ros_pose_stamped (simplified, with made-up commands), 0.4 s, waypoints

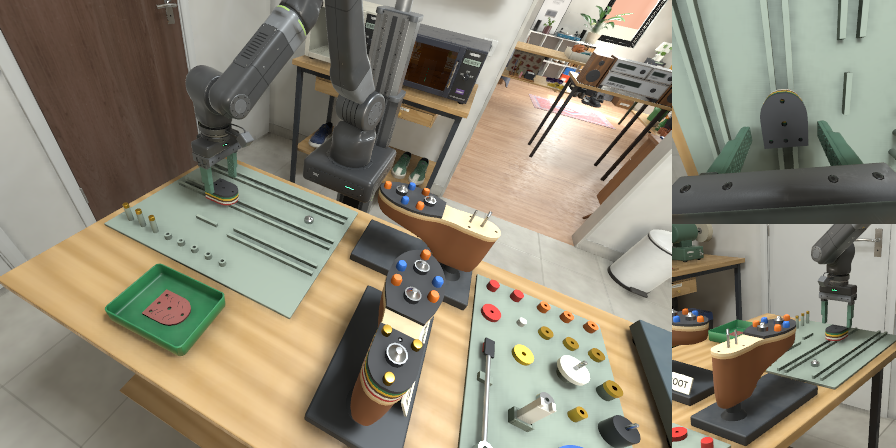R 493 -188 71, 0 0 -100, 100 2 0, 76. Base. Camera 982 286 541, -72 -22 -66, -42 89 15
pose: {position: {x: 0.4927, y: -0.1875, z: 0.0711}, orientation: {x: 0.699, y: 0.715, z: 0.002, w: 0.001}}
gripper: {position: 0.0762}
base: {forward: 0.0000, left: 0.0000, turn_left: 0.000}

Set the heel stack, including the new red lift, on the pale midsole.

pose: {position: {x: 0.4938, y: -0.1868, z: 0.0310}, orientation: {x: 0.703, y: 0.712, z: 0.001, w: 0.000}}
base: {forward: 0.0000, left: 0.0001, turn_left: 0.000}
